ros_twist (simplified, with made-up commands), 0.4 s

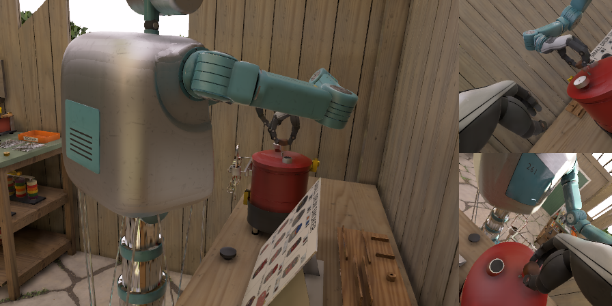R 445 -147 1121, 0 0 -100, -54 84 0, 26, tips 15 27 124, 21 67 125, 4 67 125. L 593 11 1134, 13 -48 -87, -22 84 -50, 21, tips 15 -29 125, 21 -64 125, 4 -65 125. Base. Camera -530 -832 1401, 70 66 -27, 70 -71 6

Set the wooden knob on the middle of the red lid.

right_twist: {linear: {x: 0.000, y: -0.002, z: -0.023}, angular: {x: 0.00, y: 0.00, z: 0.00}}
right_gripper: {position: 0.011}
right_thumb: {thumb_x: 0.000, thumb_y: 0.000, thumb_z: 0.000}
right_index: {index_x: 0.000, index_y: 0.000, index_z: 0.000}
right_middle: {middle_x: 0.000, middle_y: 0.000, middle_z: 0.000}
left_twist: {linear: {x: 0.000, y: 0.000, z: 0.000}, angular: {x: 0.00, y: 0.00, z: 0.00}}
left_gripper: {position: 0.021}
left_thumb: {thumb_x: 0.000, thumb_y: 0.000, thumb_z: 0.000}
left_index: {index_x: 0.000, index_y: 0.000, index_z: 0.000}
left_middle: {middle_x: 0.000, middle_y: 0.000, middle_z: 0.000}
cmd_vel: {linear: {x: 0.000, y: 0.000}, angular: {z: 0.000}}
